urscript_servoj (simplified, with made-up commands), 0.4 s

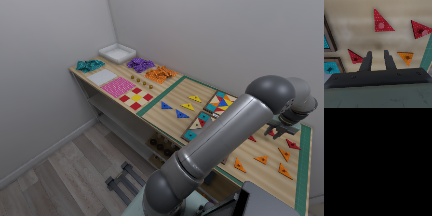R joints 110 46 -8 76 7 58 -32, -223 -564 881, 0 1 -100, -100 -5 0, 30. Torso joints 474. Base. Camera -18 87 1487, 43 -54 -72, -79 -62 0
servoj([1.9186, 0.8028, -0.1437, 1.3317, 0.1197, 1.0207, -0.5643])
rq_move(186)
set_torso([0.474])
set_base([0.000, 0.000, 0.0000])

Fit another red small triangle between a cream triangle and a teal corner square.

servoj([2.0376, 1.0302, -0.1471, 0.8922, 0.1320, 1.2268, -0.6408])
